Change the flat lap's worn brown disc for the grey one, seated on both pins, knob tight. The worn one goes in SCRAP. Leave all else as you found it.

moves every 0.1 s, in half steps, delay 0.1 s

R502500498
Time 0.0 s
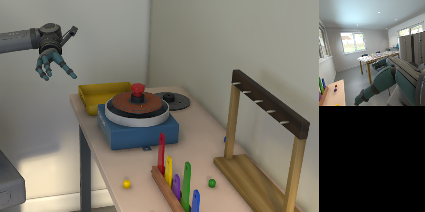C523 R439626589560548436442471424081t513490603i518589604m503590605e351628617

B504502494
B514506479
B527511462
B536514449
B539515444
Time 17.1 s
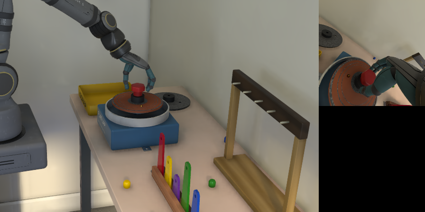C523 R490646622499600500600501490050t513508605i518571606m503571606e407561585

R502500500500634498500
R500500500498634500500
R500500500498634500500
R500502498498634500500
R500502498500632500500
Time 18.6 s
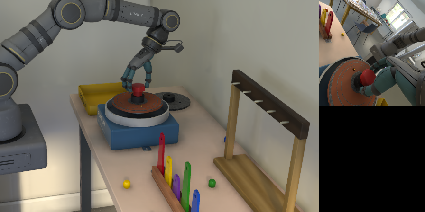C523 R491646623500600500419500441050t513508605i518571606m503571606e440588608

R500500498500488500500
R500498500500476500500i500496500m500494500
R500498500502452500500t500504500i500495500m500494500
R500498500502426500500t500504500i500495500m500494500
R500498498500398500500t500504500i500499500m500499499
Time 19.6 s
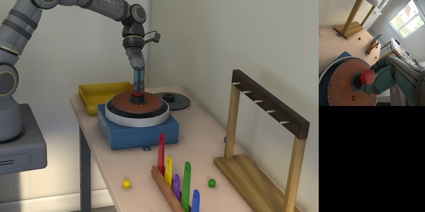C523 R491646622500600500520500402037t513515604i518564605m503563605e424574606

R502498500500366500500t502518496
R502498500500368500500
R502498500500368500500i500489498
R500500502500372500500
R500498502500392500500
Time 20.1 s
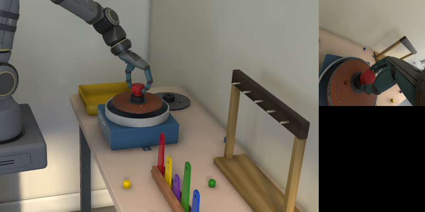C523 R491646622500600500595500469036t513514604i518563605m503562606e410563589

R500498502502416500500
R500500502502432500500
R500500502502438500500
R500500502500438500500
R500500500500440500500
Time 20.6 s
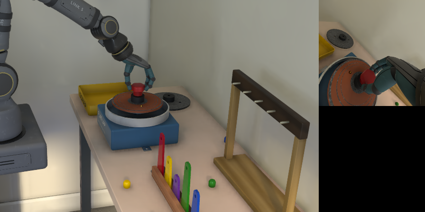C523 R491646622500600500595500531036t513515604i518564605m503563606e405561582

R500500500500440500500
R500498502500438500500
R500498502500428502500
R500498502502406502500
R500498502502384502500
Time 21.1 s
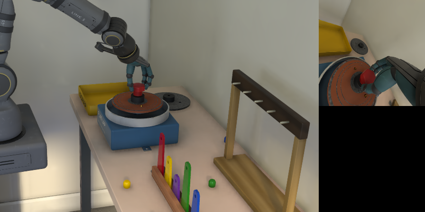C523 R491646622500600499568501573036t513515604i518564605m503563606e408561582

R500498502502370500500
R500498502502366500500
R500498502502364500500
R500498500500366500500
R498498500500366500500
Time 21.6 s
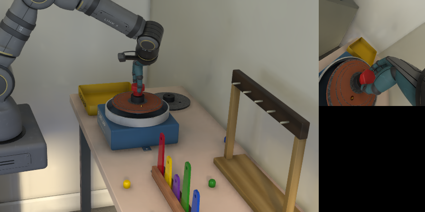C523 R491646622500600500474500597036t514514604i518563605m503562606e427568586

R498498500500368500500
R500498498500368502500
R500498498500368500500
R500498498500366500500
R500498498500384500500
